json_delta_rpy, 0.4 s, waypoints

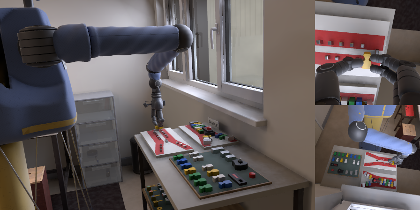R 673 188 57, 1 0 -100, 13 99 0, 16, tips 0 -22 159, 15 16 160, -15 17 160. Camera 59 -1309 537, 37 90 -21, 92 -39 -7

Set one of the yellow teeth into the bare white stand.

{"arm": {"position": {"x": 0.1, "y": 0.0, "z": -10.2}, "rotation": {"roll": 0.2, "pitch": -0.2, "yaw": 0.1}, "grip": 0.01, "thumb": {"thumb_x": 0.0, "thumb_y": 5.0, "thumb_z": -2.4}, "index": {"index_x": 0.0, "index_y": -3.1, "index_z": -1.2}, "middle": {"middle_x": 0.0, "middle_y": -4.6, "middle_z": -1.9}}}
